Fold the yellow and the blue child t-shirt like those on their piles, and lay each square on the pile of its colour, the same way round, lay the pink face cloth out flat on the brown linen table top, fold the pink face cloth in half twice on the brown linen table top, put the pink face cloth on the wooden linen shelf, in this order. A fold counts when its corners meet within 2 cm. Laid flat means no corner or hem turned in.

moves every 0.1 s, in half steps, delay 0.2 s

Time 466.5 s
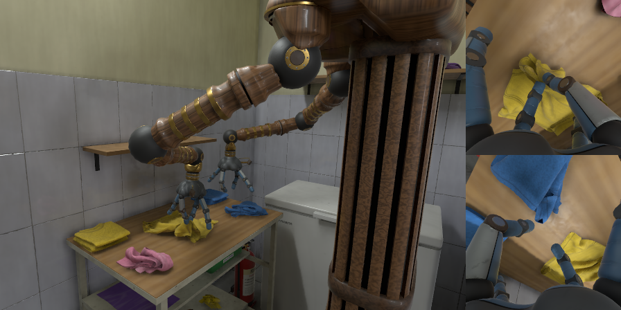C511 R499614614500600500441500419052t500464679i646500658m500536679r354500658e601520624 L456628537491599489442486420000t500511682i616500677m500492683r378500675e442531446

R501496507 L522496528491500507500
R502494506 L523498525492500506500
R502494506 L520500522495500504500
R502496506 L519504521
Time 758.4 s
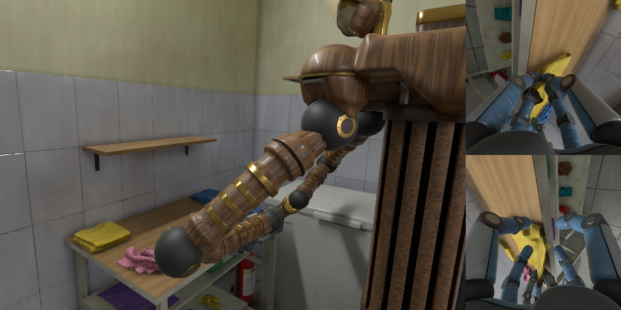C511 R526646541435570530495535406079t500450679i548500679m500549679r451500679e629575604 L495642511444560558417465456007t500511681i514498682m501485682r488501681e473583389

R509502495 L501496489
R506502498 L503496488
R503504498502500499500 L503496488
R502504496503500498500 L502496486
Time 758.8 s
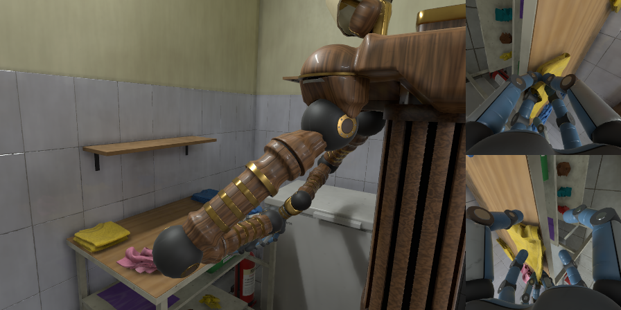C511 R528647540435570530495535406102t500439679i561500679m500561679r440500679e630575604 L496641509444560558417465456007t500511681i514498682m501485682r488501681e473582387

R499504496506500498500 L502498486
R496504495506500498500 L502498486
R497502492503500498500 L502496486
R497502492503498498500 L501496489
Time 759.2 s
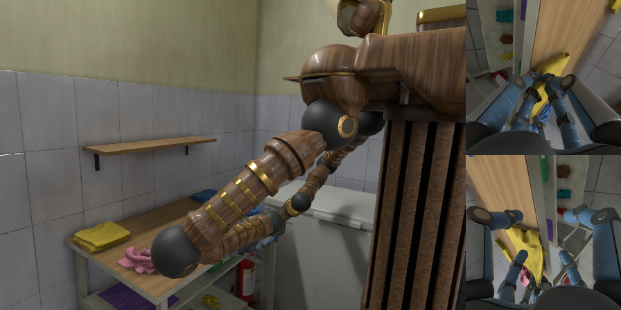C511 R527648540436570532495538408102t500439679i561500679m500561679r440500679e627576603 L496641506444560558417465456007t500511681i514498682m501485682r488501681e472580385

R495502494 L501498489
R494502492504500499500 L503500488
R493502491 L504498489
R494502492503500498500 L503498490
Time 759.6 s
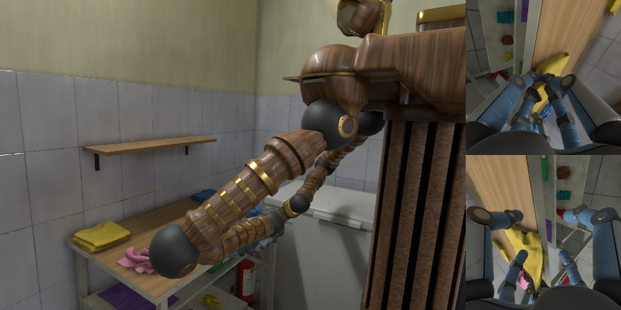C511 R526649538437570533497540408102t500439679i561500679m500561679r440500679e624578601 L496641504444560558417465456007t500511681i514498682m501485682r488501681e472579383

R495500494503500498500 L503498490
R495500494 L502498493
L502498496
R500500497
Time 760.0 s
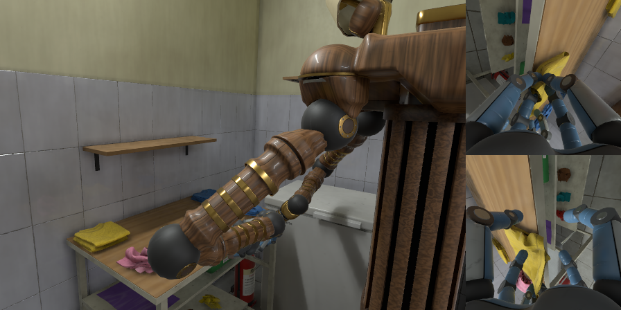C511 R524649537438570534497542409102t500439679i561500679m500561679r440500679e621580600 L496641502444560558417465456007t500511681i514498682m501485682r488501681e472579382

L502500499
hold
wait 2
R494502499
R489506499
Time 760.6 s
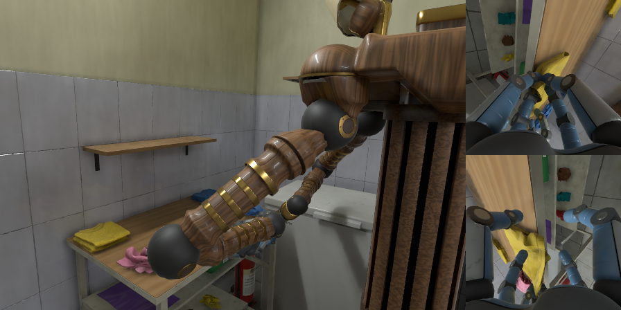C511 R524649537438570534497542409102t500439679i561500679m500561679r440500679e621580600 L496641502444560558417465456007t500511681i514498682m501485682r488501681e472579382

R484508500
R483506501
R479502506
R476500511
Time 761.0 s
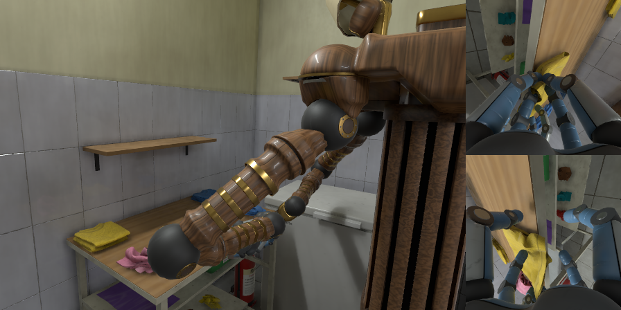C511 R521651537438570534497542409102t500439679i561500679m500561679r440500679e619581599 L496641502444560558417465456007t500511681i514498682m501485682r488501681e472579382

R474498513
R479498512
R485496510
R494492505
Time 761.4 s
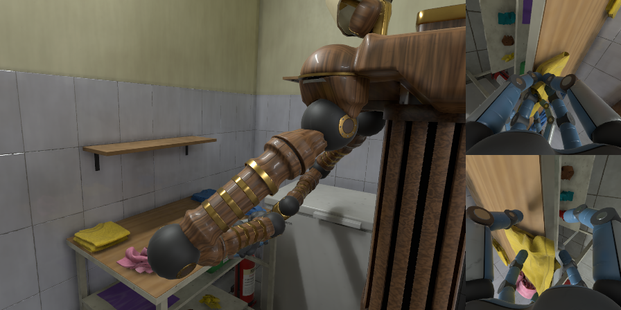C511 R515651540438570534497542409102t500439679i561500679m500561679r440500679e617581599 L496641502444560558417465456007t500511681i514498682m501485682r488501681e472579382

R500486500
R502480499
R500476500e502496503
R500478500e502496503
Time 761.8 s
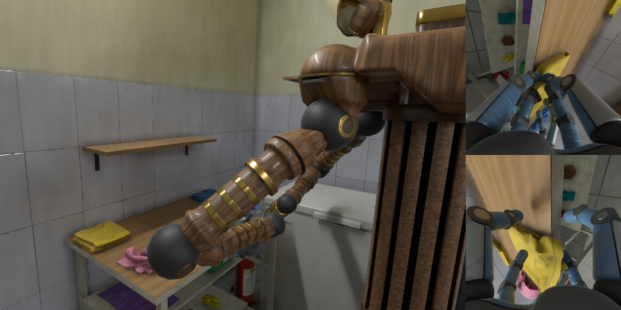C511 R514648540438570534497542409102t500439679i561500679m500561679r440500679e616579600 L496641502444560558417465456007t500511681i514498682m501485682r488501681e472579382

R502486499e500498503
Re498498501
L502498499
hold
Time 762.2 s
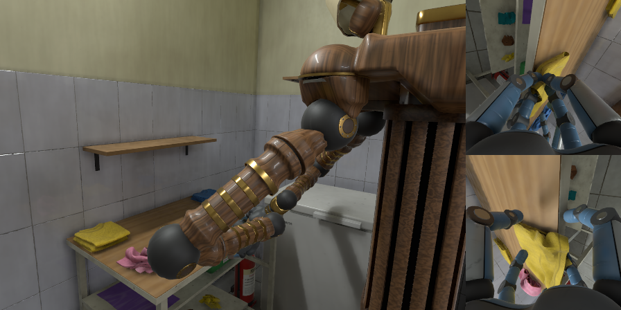C511 R514645540438570534497542409102t500439679i561500679m500561679r440500679e617579600 L496641502444560558417465456007t500511681i514498682m501485682r488501681e472579382

Rt500501500i499500500m500498500r502500500
R503500498t500505500i495500500m500495500r506500500
R503500495
R505500493500500503500t500505500i495500500m500494500r506500500
R505500493498502504500t500505500i494500500m500494500r506500500
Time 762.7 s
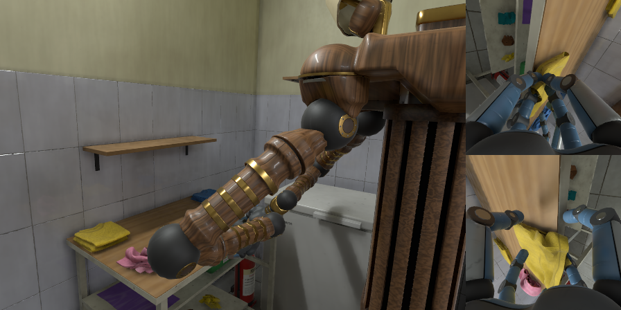C511 R514646540438570534497542409095t500443679i558500679m500557679r444500679e616579600 L496641502444560558417465456007t500511681i514498682m501485682r488501681e472578382

R503502495t500505500i494500500m500494500r506500500
R503502495500502503500t500505500i494500500m500494500r506500500
R503502495498502504500t500505500i494500500m500494500r506500500
R503502495498502504500t500505500i494500500m500494500r506500500
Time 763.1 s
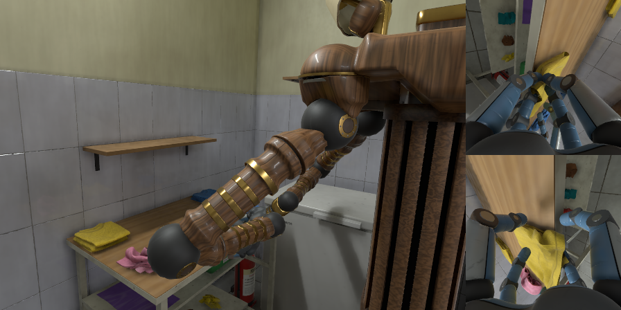C511 R515646539436569534495541409082t500449679i551500679m500551679r451500679e617581599 L496641502444560558417465456007t500511681i514498682m501485682r488501681e472578382

R503502495498502504500t500505500i494500500m500494500r506500500
R503502495t500505500i494500500m500494500r506500500
R503502495500502503500t500505500i494500500m500494500r506500500
R503502495498502504500t500505500i494500500m500494500r506500500
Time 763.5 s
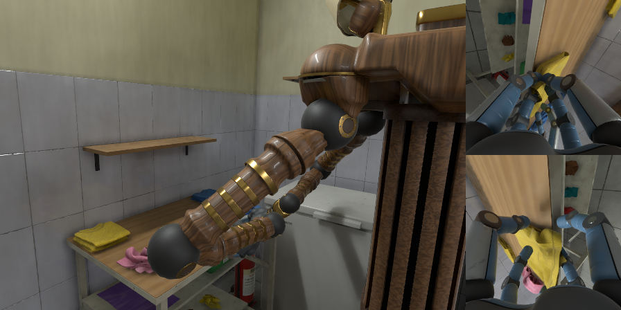C511 R515647538435568534493539408069t500455679i544500679m500544679r457500679e619582598 L496641502444560558417465456007t500511681i514498682m501485682r488501681e472578382

R503500495498500504500t500505500i494500500m500494500r506500500
R503500495501500504500t500505500i494500500m500494500r506500500
R503502495500502503500t500505500i494500500m500494500r506500500
R503502495498502504500t500505500i494500500m500494500r506500500
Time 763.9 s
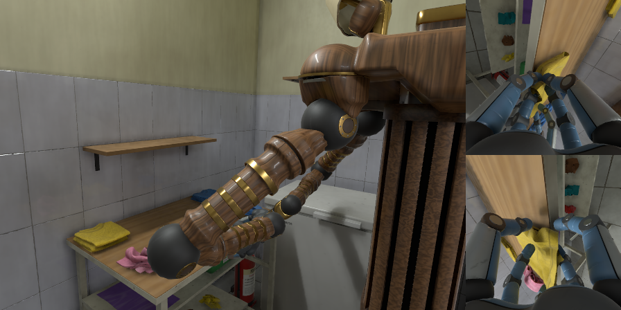C511 R515647537433566535491539408056t500461679i537500679m500537679r464500679e619583597 L496641502444560558417465456007t500511681i514498682m501485682r488501681e472578382

R503500495t500505500i494500499m500494499r506500499
R503500495500500503500t500505500i494500499m500494499r507500499
R501498494t500505500i494500500m500494500r506500500
R501496494501500502500t500505500m500495500r505500500
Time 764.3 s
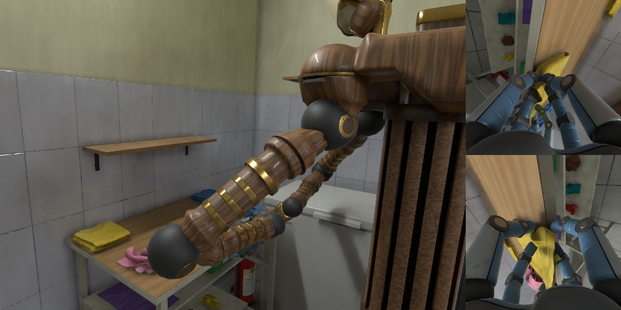C511 R516648536432565534489537408043t500468679i531500679m500531679r471500679e620584596 L496641502444560558417465456007t500511681i514498682m501485682r488501681e472578382

R501496494502500503500t500505500i495500500m500495500r505500500
R501496494t500505500i495500500m500494500r506500500
R501494494500498503500t500505500i494500500m500494500r506500500
R502494493500498503500t500505500i495500500m500494500r506500500
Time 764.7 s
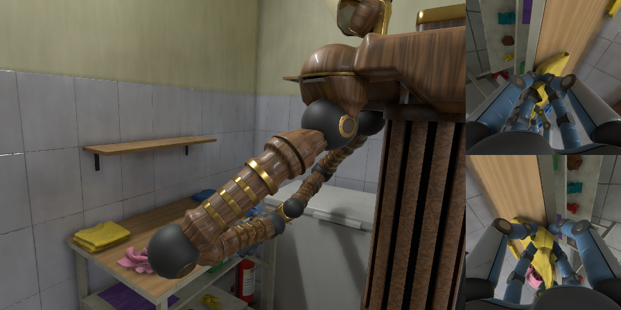C511 R515647535431564535489538408032t500474679i525500679m500525679r477500679e620585596 L496641502444560558417465456007t500511681i514498682m501485682r488501681e472578382

R503496495501500502500t500505500i494500500m500494500r507500500
R502496496502500503500t500505499i494500499m500493499r507500499
R499496496t500506500i494500500m500493499r507500499
R501496494t500506500i494500500m500493499r508500499
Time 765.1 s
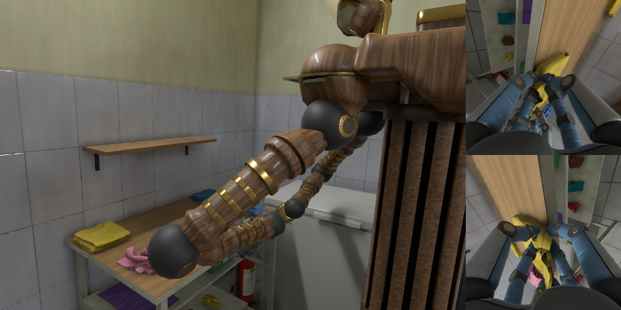C511 R515646534430562535488539408021t500479679i520500680m500519680r483500680e619585596 L496641502444560558417465456007t500511681i514498682m501485682r488501681e472578382

R501494494501498502500t500506500i493500499m500493499
R502494496501498504500t500507499i492500499m500492499r509500499
R500496497t500503498i491500498m499490497r505500497
R499496496501500502500t500505497i494500497m499493496r508500496
